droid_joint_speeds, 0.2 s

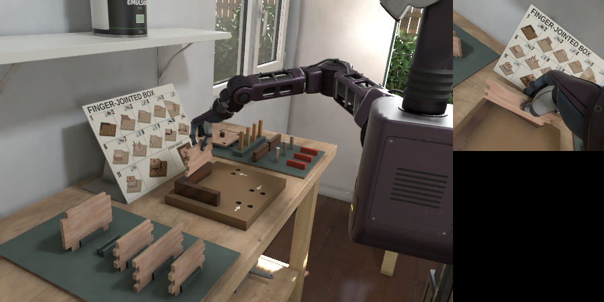R joints 108 67 -115 101 73 -48 55, 549 -293 164, 3 18 -98, 99 -14 0, 4, tips 12 30 104, 21 46 106, 5 47 105, -8 34 48, -18 34 44. Torso joints 710. Base. Camera 149 628 549, 30 -88 -37, -94 -34 5

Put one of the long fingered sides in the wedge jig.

[-0.17, 0.24, 0.01, -0.20, 0.15, 0.22, -0.48, 1.00, 0.000, 0.000, 0.000, 0.000, 0.000, 0.000, 0.000, 0.000, 0.000, 0.000, 0.000, 0.000, 0.000, 0.000, 0.000, 0.000, 0.000, 0.000, 0.00]
